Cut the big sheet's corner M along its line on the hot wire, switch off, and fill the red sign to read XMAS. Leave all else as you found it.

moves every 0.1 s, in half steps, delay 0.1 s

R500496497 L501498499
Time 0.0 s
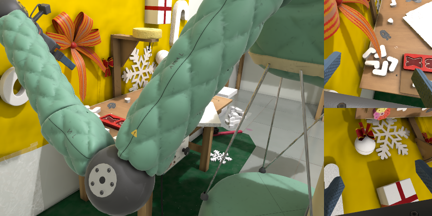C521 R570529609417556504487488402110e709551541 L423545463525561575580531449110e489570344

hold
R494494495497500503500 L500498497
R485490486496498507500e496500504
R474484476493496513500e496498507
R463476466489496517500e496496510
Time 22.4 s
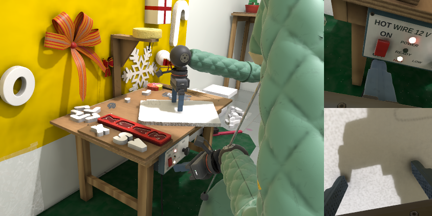C521 R525603518500600500482500598099e642569557 L520629440429550549556500583000e543563295

hold
hold
R500500500
R500506500
R500512500
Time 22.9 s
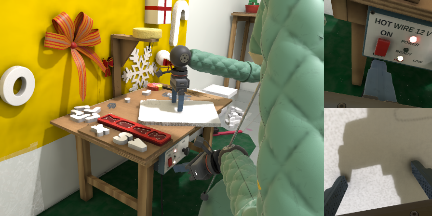C521 R524603519500600500482500598099e642569557 L520629440429550549556500583000e543563296

R501512499
R501512499
R501514499
hold
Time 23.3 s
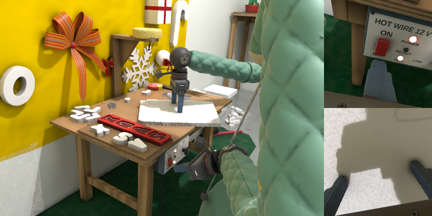C521 R524604519500600500482500598099e642569556 L520629440429550549556500583000e543563296

hold
R500514497
R498512493500502500500 L501498501
R495512490500504500500
R497512489500504500500
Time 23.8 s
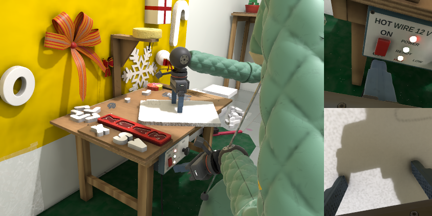C521 R524604518500600500482500598099e642569556 L520630440429550549556500583000e543563296

R498512490500504500500
R498512490500504500500
R495512490500504500500
R497512492500504500500
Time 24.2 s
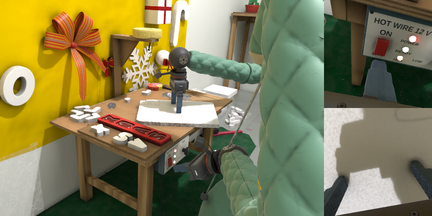C521 R524604517500600500485500599099e641570555 L520630441429550549556500583000e543563296

R497512492500504500500
R498512493500504500500
R498512490500506500500
R497512492500506500500
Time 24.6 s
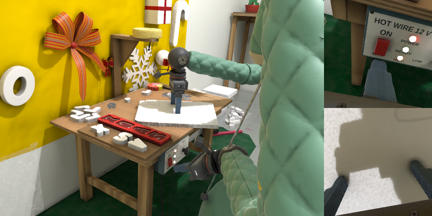C521 R523604516500600500487500599099e640571554 L520630441429550549556500583000e543563296

R497512492
R497512492500506500500
R497514492
R497512492500506500500
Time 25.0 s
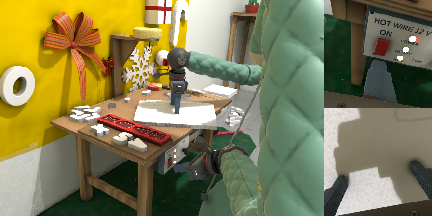C521 R522604515500600500490500599099e639572552 L520630441429550549556500583000e543563296

R497512492
R497512492500504500500
R497514492500504500500
R495512490500506500500
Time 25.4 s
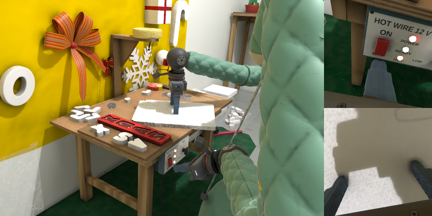C521 R521604514500600500492500600099e638573551 L520630441429550549556500583000e543563296

R495512490500506500500
R497512492
R498514493500504500500
R497514492
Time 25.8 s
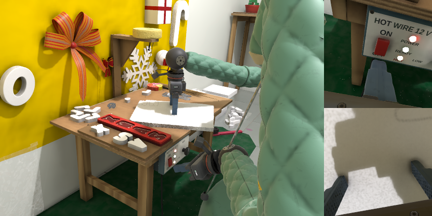C521 R520604513500600500496500600099e637574550 L520630441429550549556500583000e543563296

R497512492500506500500
R497512492
R497512492500506500500
R495514490
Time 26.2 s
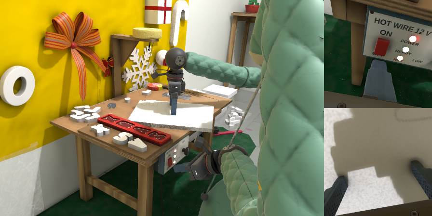C521 R520604512500600500498500600099e636574549 L520630440429550549556500583000e543563296

R495512490500504500500
R497512492500504500500
R500514494500504500500
R498514493500506500500
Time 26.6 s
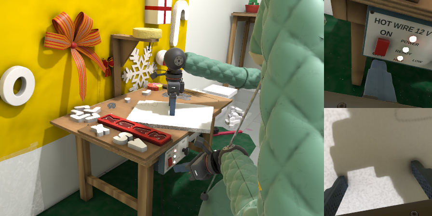C521 R519604510500600500501500600099e635575547 L520630440429550549556500583000e543563296

R497512492500506500500
R497512492500506500500
R495514493500506500500
R495514493500506500500
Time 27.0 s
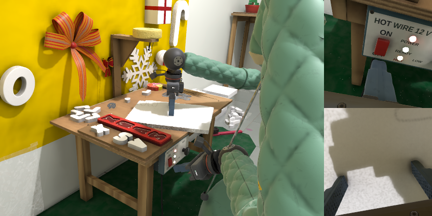C521 R518604509500600500503500600099e634576546 L520630440429550549556500583000e543563296

R498512496
R501512501
R503512506
R505514507
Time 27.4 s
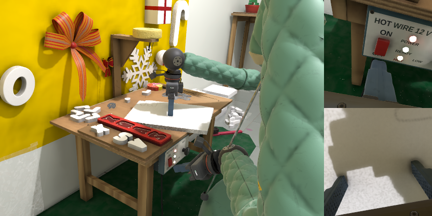C521 R517604509500600500505500600099e634576545 L520630440429550549556500583000e543563296

R503514508
R503512508500502500500
R505514510
R504514504
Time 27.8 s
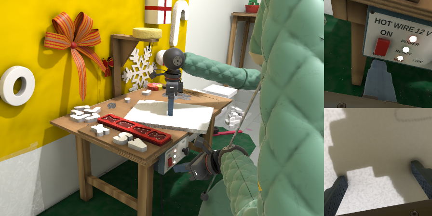C521 R517604510500600500506500600099e634576546 L520630440429550549556500583000e543563296

R506514505
R505512507
R505512507
hold
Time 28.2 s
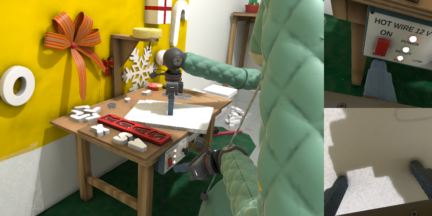C521 R518604511500600500506500600099e635576546 L520630440429550549556500583000e543563296

hold
R504512504
R506514505
R507514507
R509514508
R509514508
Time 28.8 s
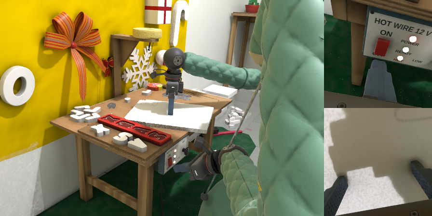C521 R518604511500600500506500600099e635576546 L520630440429550549556500583000e543563296

R507514507
R506514508
R505514510
R505514510
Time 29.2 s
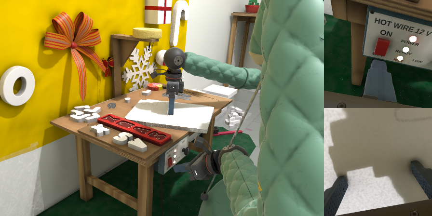C521 R518604512500600500506500600099e636576547 L520630440429550549556500583000e543563296

R504512504
R505514507
hold
R505512510
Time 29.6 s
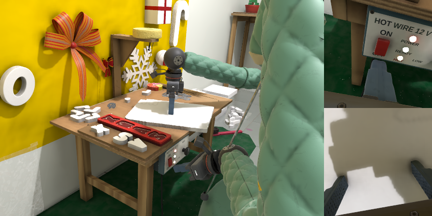C521 R518604513500600500506500600099e636575547 L520630440429550549556500583000e543563296

R505514510
R505514510
hold
R504512504
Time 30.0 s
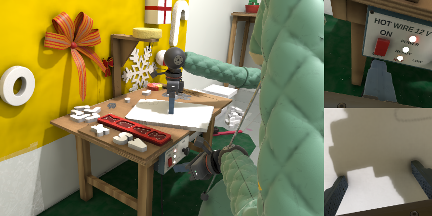C521 R518604514500600500506500600099e636575548 L520630440429550549556500583000e543563296

R503512500
R503512494
R501514493
R502514491
R501512490
R501512490
